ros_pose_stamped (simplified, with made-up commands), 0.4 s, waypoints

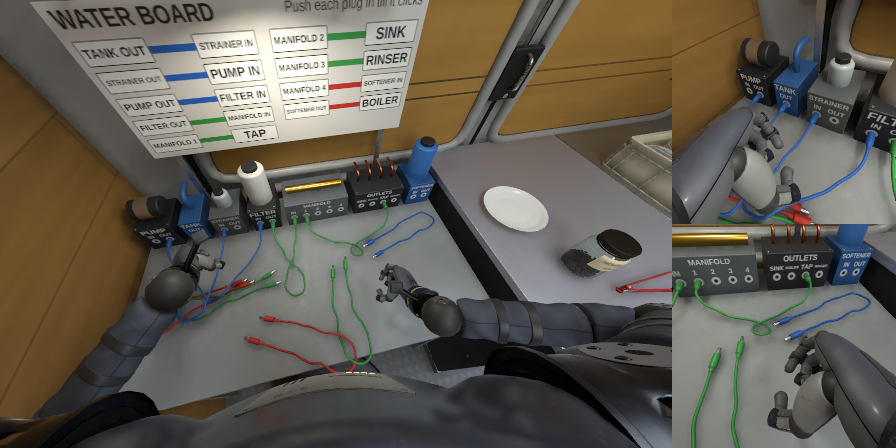R 341 -151 78, 14 51 -85, 93 -37 -7, 14, tips 17 26 106, 17 67 107, 6 44 74, -10 40 66, -21 39 60. L 441 300 142, 41 -28 -87, -57 -82 0, 14, tips 17 -27 106, 17 -67 108, 7 -43 75, -10 -40 66, -22 -39 59. Base. Head -6 54. Camera 123 -7 704, 58 -6 -81, -10 -100 0
right_pose: {position: {x: 0.3411, y: -0.1510, z: 0.0779}, orientation: {x: -0.802, y: -0.530, z: -0.209, w: 0.182}}
right_gripper: {position: 0.0142}
right_thumb: {thumb_x: 0.0167, thumb_y: 0.0261, thumb_z: 0.1062}
right_index: {index_x: 0.0175, index_y: 0.0669, index_z: 0.1072}
right_middle: {middle_x: 0.0064, middle_y: 0.0437, middle_z: 0.0740}
right_ring: {ring_x: -0.0098, ring_y: 0.0401, ring_z: 0.0665}
right_little: {little_x: -0.0214, little_y: 0.0390, little_z: 0.0600}
left_pose: {position: {x: 0.4408, y: 0.3002, z: 0.1425}, orientation: {x: 0.923, y: -0.288, z: 0.246, w: 0.075}}
left_gripper: {position: 0.0136}
left_thumb: {thumb_x: 0.0172, thumb_y: -0.0266, thumb_z: 0.1065}
left_index: {index_x: 0.0174, index_y: -0.0670, index_z: 0.1075}
left_middle: {middle_x: 0.0067, middle_y: -0.0434, middle_z: 0.0747}
left_ring: {ring_x: -0.0099, ring_y: -0.0400, ring_z: 0.0662}
left_little: {little_x: -0.0216, little_y: -0.0388, little_z: 0.0593}
base: {forward: 0.0000, left: 0.0000, turn_left: 0.000}
head: {pan: -0.099, tilt: 0.948}

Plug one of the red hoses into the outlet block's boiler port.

right_pose: {position: {x: 0.3235, y: 0.0070, z: 0.0470}, orientation: {x: -0.800, y: -0.522, z: -0.185, w: 0.231}}
right_index: {index_x: 0.0173, index_y: 0.0663, index_z: 0.1073}
right_middle: {middle_x: 0.0056, middle_y: 0.0438, middle_z: 0.0742}
right_ring: {ring_x: -0.0098, ring_y: 0.0401, ring_z: 0.0666}
right_little: {little_x: -0.0210, little_y: 0.0383, little_z: 0.0595}
left_pose: {position: {x: 0.4408, y: 0.3003, z: 0.1423}, orientation: {x: 0.923, y: -0.288, z: 0.246, w: 0.075}}
left_gripper: {position: 0.0138}
left_thumb: {thumb_x: 0.0172, thumb_y: -0.0267, thumb_z: 0.1065}
left_index: {index_x: 0.0172, index_y: -0.0662, index_z: 0.1075}
left_middle: {middle_x: 0.0067, middle_y: -0.0434, middle_z: 0.0748}
left_ring: {ring_x: -0.0099, ring_y: -0.0404, ring_z: 0.0661}
left_little: {little_x: -0.0212, little_y: -0.0388, little_z: 0.0589}
